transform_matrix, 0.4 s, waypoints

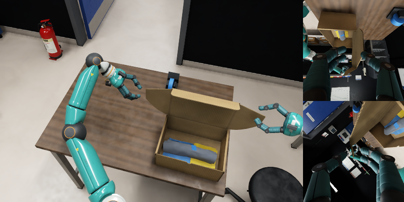R 547 -240 380, 32 91 -26, -62 -1 -78, 34, tips 0 -26 145, 12 25 146, -12 25 146. L 577 284 317, 7 -74 -67, 100 5 5, 35, tips 0 27 145, 12 -25 147, -12 -26 147. Base. Camera -82 41 1184, 58 15 -80, 27 -96 1
right matrix: 0.715 -0.622 0.320 0.547 -0.412 -0.005 0.911 -0.240 -0.565 -0.783 -0.260 0.380; gripper: 0.034; thumb: 0.000 -0.026 0.145; index: 0.012 0.025 0.146; middle: -0.012 0.025 0.146
left matrix: 0.002 0.997 0.072 0.577 0.671 0.052 -0.740 0.284 -0.742 0.050 -0.669 0.317; gripper: 0.035; thumb: 0.000 0.027 0.145; index: 0.012 -0.025 0.147; middle: -0.012 -0.026 0.147
base: 0.000 0.000 0.000

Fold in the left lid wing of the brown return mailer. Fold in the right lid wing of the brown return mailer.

right matrix: 0.335 -0.903 0.270 0.567 -0.519 0.062 0.852 -0.291 -0.786 -0.425 -0.448 0.357; index: 0.012 0.026 0.146; middle: -0.012 0.025 0.147
left matrix: 0.002 0.987 0.160 0.588 0.624 0.124 -0.771 0.279 -0.781 0.102 -0.616 0.318; thumb: 0.000 0.027 0.146; index: 0.012 -0.025 0.146
